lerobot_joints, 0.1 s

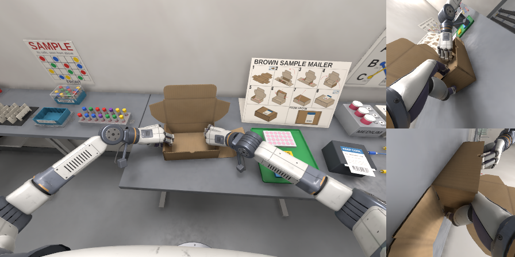R joints 35 36 -61 98 37 -28 -55, 590 -59 22, 79 3 -61, -6 100 -3, 0, tips 15 41 123, 22 53 125, 4 53 124, -12 52 120, -27 51 109. L joints 20 46 -36 103 89 -44 -65, 511 146 42, 32 -28 -90, -18 92 -35, 17, tips 15 -34 123, 23 -65 124, 6 -67 125, -10 -43 56, -22 -42 51. Torso joints 713. Base. Head 3 50. Camera 125 5 620, 64 4 -77, 6 -100 0
{"right_j1.pos": 35.1, "right_j2.pos": 35.6, "right_j3.pos": -61.1, "right_j4.pos": 97.8, "right_j5.pos": 37.2, "right_j6.pos": -28.1, "right_j7.pos": -54.8, "right_grip.pos": 0, "right_thumb_x.pos": 15.2, "right_thumb_y.pos": 40.5, "right_thumb_z.pos": 123.0, "right_index_x.pos": 21.6, "right_index_y.pos": 53.0, "right_index_z.pos": 125.0, "right_middle_x.pos": 4.3, "right_middle_y.pos": 52.8, "right_middle_z.pos": 124.4, "right_ring_x.pos": -11.9, "right_ring_y.pos": 52.0, "right_ring_z.pos": 119.6, "right_little_x.pos": -26.8, "right_little_y.pos": 51.2, "right_little_z.pos": 108.8, "left_j1.pos": 20.0, "left_j2.pos": 46.5, "left_j3.pos": -35.7, "left_j4.pos": 102.6, "left_j5.pos": 88.8, "left_j6.pos": -43.8, "left_j7.pos": -65.1, "left_grip.pos": 18, "left_thumb_x.pos": 14.5, "left_thumb_y.pos": -33.6, "left_thumb_z.pos": 122.9, "left_index_x.pos": 23.1, "left_index_y.pos": -65.2, "left_index_z.pos": 124.5, "left_middle_x.pos": 5.9, "left_middle_y.pos": -66.5, "left_middle_z.pos": 124.5, "left_ring_x.pos": -9.9, "left_ring_y.pos": -43.0, "left_ring_z.pos": 55.8, "left_little_x.pos": -22.4, "left_little_y.pos": -41.6, "left_little_z.pos": 51.1, "t1.pos": 712.9, "forward.pos": 0.0, "left.pos": 0.0, "turn_left.pos": 0.0, "pan.pos": 3.5, "tilt.pos": 50.3}

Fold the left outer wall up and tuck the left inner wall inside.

{"right_j1.pos": 34.9, "right_j2.pos": 35.4, "right_j3.pos": -61.4, "right_j4.pos": 97.0, "right_j5.pos": 37.1, "right_j6.pos": -27.5, "right_j7.pos": -55.1, "right_grip.pos": 0, "right_thumb_x.pos": 20.2, "right_thumb_y.pos": 64.5, "right_thumb_z.pos": 112.0, "right_index_x.pos": 19.4, "right_index_y.pos": 34.8, "right_index_z.pos": 115.8, "right_middle_x.pos": 4.2, "right_middle_y.pos": 49.7, "right_middle_z.pos": 122.2, "right_ring_x.pos": -11.8, "right_ring_y.pos": 51.0, "right_ring_z.pos": 119.2, "right_little_x.pos": -27.1, "right_little_y.pos": 51.2, "right_little_z.pos": 108.4, "left_j1.pos": 22.4, "left_j2.pos": 45.6, "left_j3.pos": -36.6, "left_j4.pos": 101.1, "left_j5.pos": 89.7, "left_j6.pos": -47.0, "left_j7.pos": -63.4, "left_grip.pos": 22, "left_thumb_x.pos": 14.5, "left_thumb_y.pos": -33.3, "left_thumb_z.pos": 122.8, "left_index_x.pos": 23.1, "left_index_y.pos": -68.9, "left_index_z.pos": 124.5, "left_middle_x.pos": 6.3, "left_middle_y.pos": -70.1, "left_middle_z.pos": 125.0, "left_ring_x.pos": -10.0, "left_ring_y.pos": -43.1, "left_ring_z.pos": 55.8, "left_little_x.pos": -21.7, "left_little_y.pos": -41.7, "left_little_z.pos": 51.8, "t1.pos": 712.6, "forward.pos": 0.0, "left.pos": -0.1, "turn_left.pos": 0.0, "pan.pos": 3.5, "tilt.pos": 50.3}
